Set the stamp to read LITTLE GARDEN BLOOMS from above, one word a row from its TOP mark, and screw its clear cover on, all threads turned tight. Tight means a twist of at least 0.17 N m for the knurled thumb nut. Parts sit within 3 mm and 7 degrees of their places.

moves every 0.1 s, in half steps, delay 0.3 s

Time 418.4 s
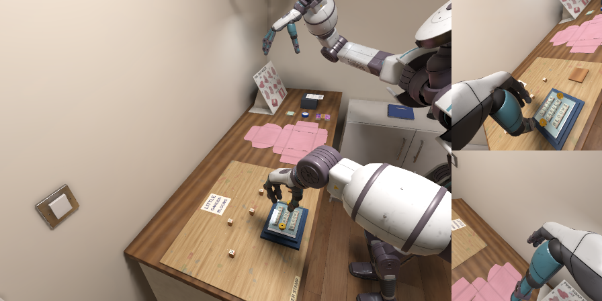C534 R559569555499600500402499518119t521486652i530630654m506630655e646587616 L535652394501600500562500422038t521471653i534413654m509413654e626601291

hold
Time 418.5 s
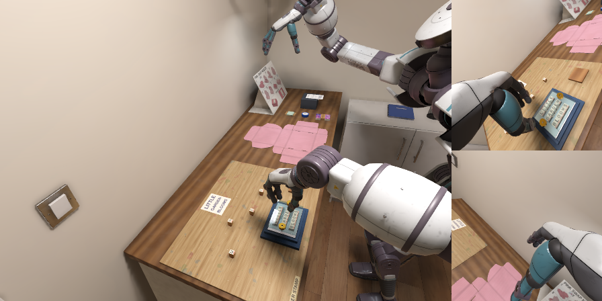C534 R559569555499600500402499518119t521486652i530630654m506630655e646587616 L535652394501600500562500422038t521471653i534413654m509413654e626601291

done
